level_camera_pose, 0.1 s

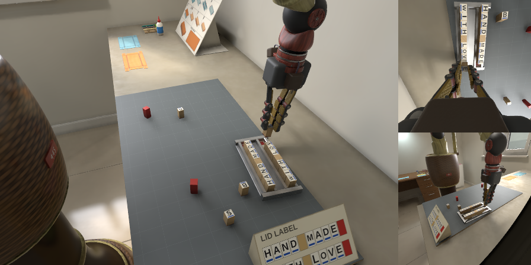R 188 414 523, -8 100 -2, -96 -8 -25, 17. Camera 522, -1 65 76, 100 2 0
R547604381492600498404492475017

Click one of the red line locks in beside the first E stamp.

R547605381493600498403493478014
